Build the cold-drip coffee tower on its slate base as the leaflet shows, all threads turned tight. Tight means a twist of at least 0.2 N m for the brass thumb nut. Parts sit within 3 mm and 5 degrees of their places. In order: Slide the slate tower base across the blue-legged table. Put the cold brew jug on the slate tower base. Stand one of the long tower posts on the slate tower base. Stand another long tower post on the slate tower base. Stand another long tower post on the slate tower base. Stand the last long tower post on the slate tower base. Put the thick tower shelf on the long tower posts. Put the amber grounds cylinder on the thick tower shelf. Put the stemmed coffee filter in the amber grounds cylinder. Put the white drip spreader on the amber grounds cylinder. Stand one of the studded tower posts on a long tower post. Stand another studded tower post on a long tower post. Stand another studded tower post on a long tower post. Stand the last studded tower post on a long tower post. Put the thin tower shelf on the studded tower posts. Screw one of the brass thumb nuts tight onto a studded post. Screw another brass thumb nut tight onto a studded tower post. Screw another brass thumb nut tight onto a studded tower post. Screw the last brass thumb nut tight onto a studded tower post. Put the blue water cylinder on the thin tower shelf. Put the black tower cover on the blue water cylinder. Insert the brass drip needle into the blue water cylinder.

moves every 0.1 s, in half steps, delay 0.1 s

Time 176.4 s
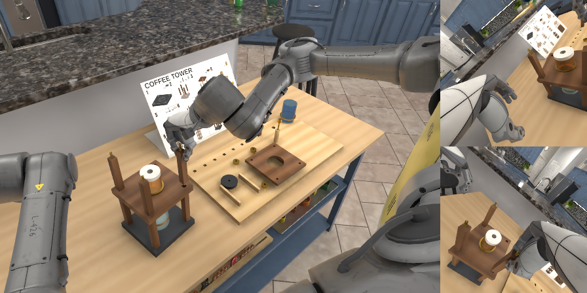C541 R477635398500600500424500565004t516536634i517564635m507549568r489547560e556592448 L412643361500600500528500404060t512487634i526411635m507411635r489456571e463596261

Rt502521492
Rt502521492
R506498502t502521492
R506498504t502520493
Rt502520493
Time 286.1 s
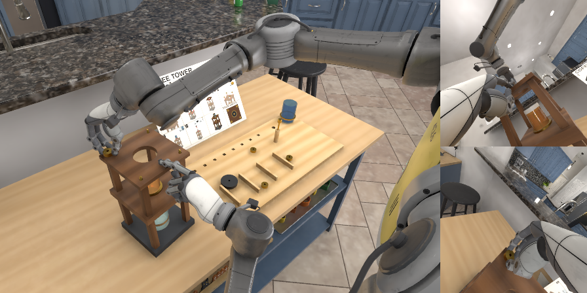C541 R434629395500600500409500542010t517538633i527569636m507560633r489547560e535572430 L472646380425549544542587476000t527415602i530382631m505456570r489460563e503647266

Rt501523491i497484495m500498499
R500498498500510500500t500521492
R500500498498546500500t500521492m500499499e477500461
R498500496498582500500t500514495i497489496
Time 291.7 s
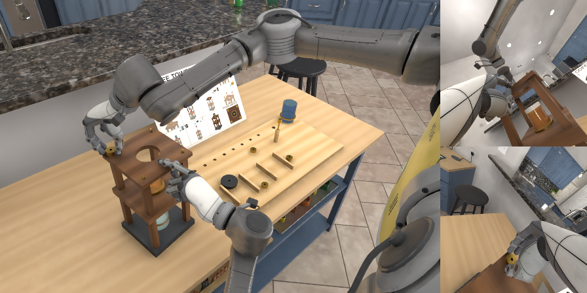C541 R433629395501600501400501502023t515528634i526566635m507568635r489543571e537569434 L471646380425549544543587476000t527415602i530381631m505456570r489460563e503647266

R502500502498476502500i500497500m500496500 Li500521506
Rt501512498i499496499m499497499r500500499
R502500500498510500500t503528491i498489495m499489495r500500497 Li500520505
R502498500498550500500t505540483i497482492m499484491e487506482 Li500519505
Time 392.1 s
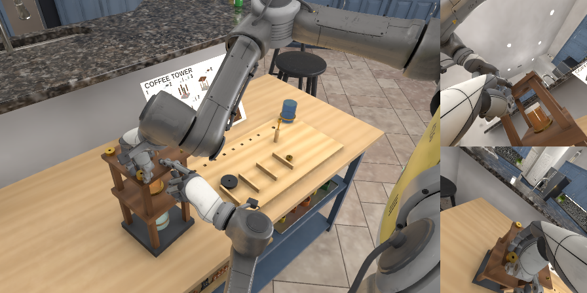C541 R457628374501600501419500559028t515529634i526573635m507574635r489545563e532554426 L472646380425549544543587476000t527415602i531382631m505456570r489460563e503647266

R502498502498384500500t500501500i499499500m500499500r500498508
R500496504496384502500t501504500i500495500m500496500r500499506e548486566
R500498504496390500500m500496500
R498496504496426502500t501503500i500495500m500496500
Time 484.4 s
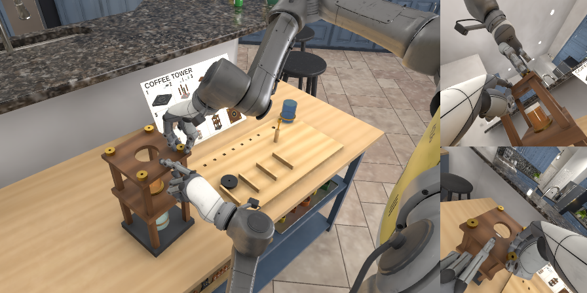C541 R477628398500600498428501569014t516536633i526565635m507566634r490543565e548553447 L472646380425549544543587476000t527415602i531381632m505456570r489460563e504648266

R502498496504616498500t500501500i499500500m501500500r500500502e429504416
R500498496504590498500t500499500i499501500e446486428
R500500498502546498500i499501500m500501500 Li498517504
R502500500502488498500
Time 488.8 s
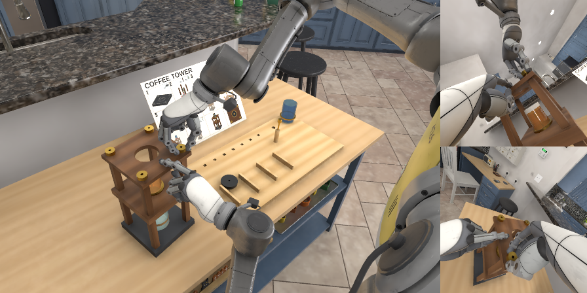C541 R477629398500600500402500482014t516535633i526565635m507566634r490543566e564545458 L472646380425549544543587476000t527415602i531381631m505456570r489460563e504649266

R500498498t501519494i498490497r500501497
Rt501517495i498490497m500494498r500501497
Rt500516495i498491497
Rt500515495i498492497m500496498r499501498
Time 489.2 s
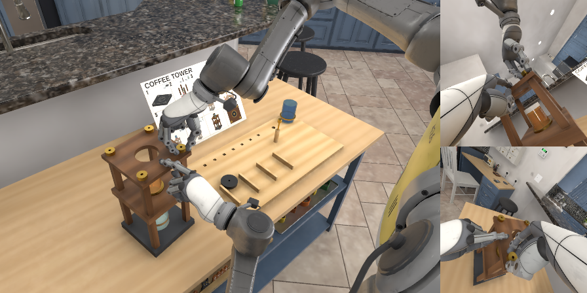C541 R477629398500600500402500482014t516534634i526565635m506566634r490544562e563545458 L472646380425549544543587476000t527415602i531381631m505456570r489460563e504649266

Rt500513496i499493498m500496499
R500498498500508500500t500512497i499494498m500497499r500502499
R500498500500546500500t500514496i499492498m500496499e482514491
R500496500500588500500t500514496m500495498
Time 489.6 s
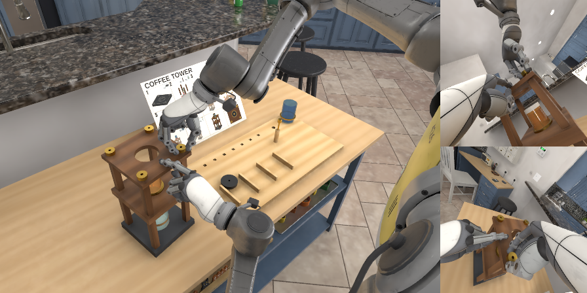C541 R477629398500600500400500496015t516534634i526565635m506566635r489546560e562546458 L472646380425549544543587476000t527415602i531381631m505456570r489460563e504648266

R500494498500610500500t500513496i498493498m500496498e437514454
R500494496502616500500t499511496
R502496496502616500500t499509497i498495498m500498499e420504427
R502496496502616498500t499507498i499496498
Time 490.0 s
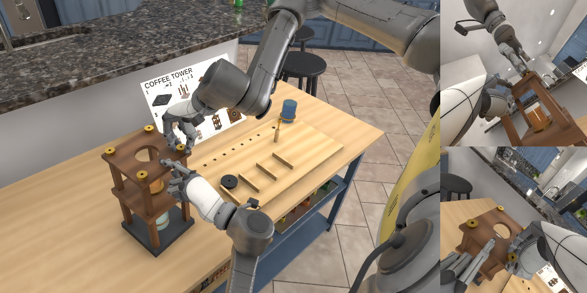C541 R477629398500600498428501570015t516534634i526565636m506567635r489546560e549549447 L472646380425549544543587476000t527415602i531381631m505456570r489460563e504648266

R502496496504616498500t500502500i500498500m500499500 Li499520504
R502498496504608498500t500500501i501500500m500499500e435508418
R500498496504568498500t500499500m500500499e460486443
R500498500502518498500i500501500m500501500e485476474
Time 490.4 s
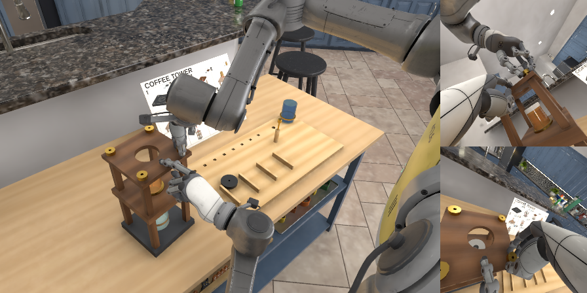C541 R477629397500600499490501600018t516533635i527567636m506568635r489546560e537550434 L472646380425549544543587476000t527415602i531382631m505456570r489460563e504648266

R502498502502460500500t500499500i499501500 Li499520505
R506498502500412500500t500497500i499503500m500502500 Li498520505
R506498502500390500500t499495500i499507500m500505500r500499503
R506498502500386500500m500506500r500498506
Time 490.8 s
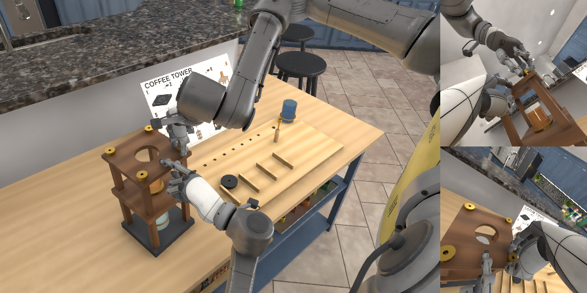C541 R477628398500600500443500582024t515530634i526570636m506571635r489546561e544546441 L472646380425549544543587476000t527415602i532382631m505456570r489460563e504648266

R504498502498384500500m500503500r500497507
R502498502498384500500t501503500i500495499m500497500r500498508e582500575
R500498504498384502500t501506500i500493499m500495500
R500498504496392502500m500495500e557478538
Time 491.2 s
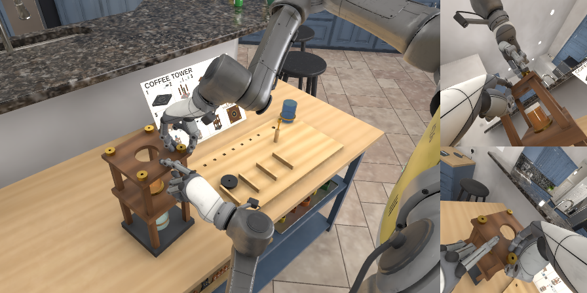C541 R477628398501600502401501513023t515531634i526569635m506572635r489543571e559545455 L472646380425549544543587476000t527415602i531382631m505456570r489460563e504648266

R500498504496432502500t500499500i500497500m500495500 Li498520506
R500500502496474502500t500505499i500499500m500498499
R500502498t502522493i499491497m500492496r500501498
R500500500498508500500t504536485i497484494m500486493r500500497
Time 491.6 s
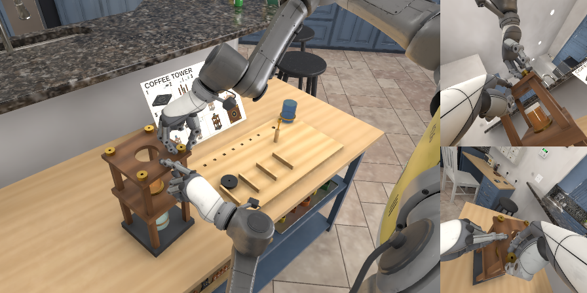C541 R477628398500600500402500482016t516534634i526567635m506566634r489543571e563543457 L472646380425549544543587476000t527415602i531381631m505456570r489460563e504648266

R500498500500548500500t503530488i497486495m500489495r500500497 Li499520505
R498496498500590500500t503530487i497484494m499489495r500500497e461524477
R500496496500612500500t503531486i497483493m499488494r500500497 Li499519505
R500496496502616500500t503530487m500489495r500500497e424510438
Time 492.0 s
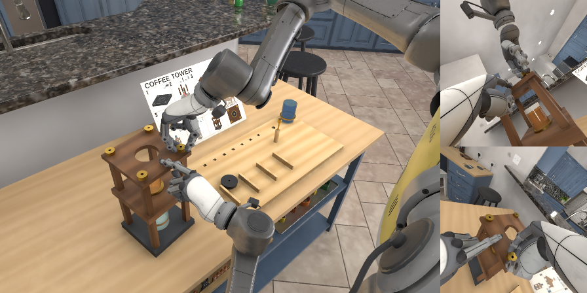C541 R477628398500600499406501534014t516536633i525567635m506565633r489543567e557547454 L472646380425549544543587476000t527415602i531381631m505456570r489460563e504649266

R502496494502616500500t502526489i498485495m500490496r500500497
R502496496504616500500t501519493i499489496m500493497e421508419
R500498496504616498500t500507498i499496499m500497499r500500501 Li499519504
R500498496504608498500t500499500i499500500m500500499r500500502
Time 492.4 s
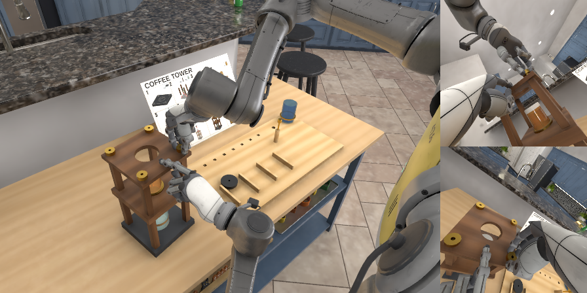C541 R477628398499600499463501593015t516535634i526567635m506566634r489543564e541550439 L472646380425549544543587476000t527415602i531381631m505456570r489460563e504648266

R500498496502570498500i499501500
R498500500502520498500i500501500m500500499e487502482
R502500500502460500500t500500499m499500500
R504498500500412500500t500498500i500503500m500502500
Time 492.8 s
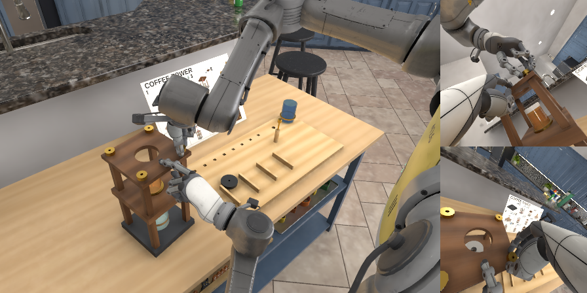C541 R476629398500600500480500598019t516533633i525569635m506568634r489543566e538551435 L472646380425549544543587476000t527415602i531381631m505456570r489460563e504648266

R506498500500390500500t499494500i500505500m500505501r500500502e560480570
R506498502500386502500m501506501r500500504
R504496504498384502500t499496501i500502500r500500504e580488577
R502496504498384500500t500501501i500498500m501500501r500500504
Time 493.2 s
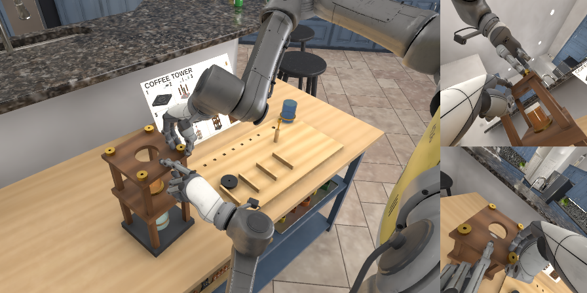C541 R477628398501600501414500552030t515528634i525573635m506574635r489543569e552547450 L472646380425549544543587476000t527415602i531381631m505456570r489460563e504648266

R500498504498386500500t501504500i500495500m501496500r500500502e572486556 Li498519505
R500498504496394502500t501506500
R498498502496432502500t501505500i500495500m500495500
R498500502496474502500t500499500m500496500
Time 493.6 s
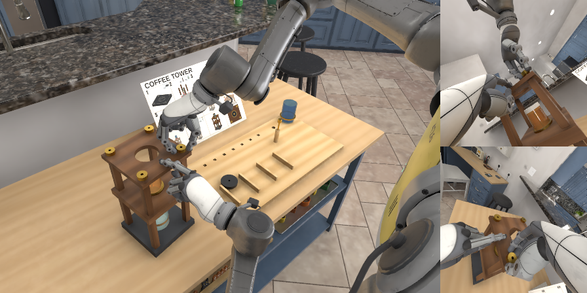C541 R477628398500600501401500484021t515532634i525568635m507570635r489543571e563543457 L472646380425549544543587476000t527415602i531381631m505456570r489460563e504648266

Rt500501500i501500500m499500500
R500500500498508500500t501516495i499494497m499495497r500500498
R500498500500548500500t503531488i498486495m499488494r500500497e484518493
R500496498500590500500t505539482i497482493m499484492r500500497 Li499520505
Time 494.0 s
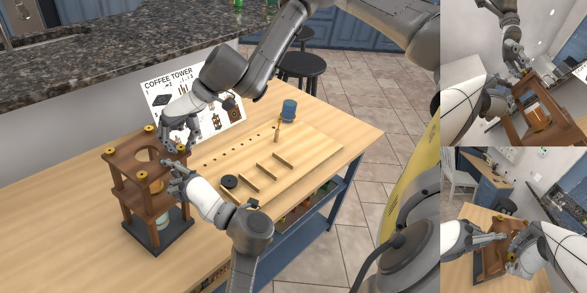C541 R477629399500600500400500495015t516534634i526567635m506565633r489543570e562545458 L472646380425549544543587476000t527415602i531381631m505456570r489460563e504648266

R500496496500612500500t504538482i497480493r500500497e439518458
R500496494502616500500t504537482i496479492m500487494r500500497
R500496494502616500500t504535484i496480492m501488495r500500497e418508425
R502498494502616500500t502525490i497486495m501492497
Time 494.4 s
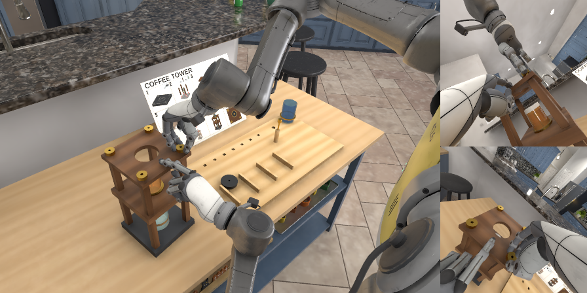C541 R477628398500600498428501570013t516536633i526567635m506564633r489543566e549549447 L472646380425549544543587476000t527415602i531381631m505456570r489460563e504648266

R500498496504616498500t501509498i500495499m499497499r500500501e425514416
R500498496504608498500t500500499i501500500m499500500r500500502 Li499520505
R498500496504568498500t500500499i500501500
R498500498502520498500t500500499m500500499
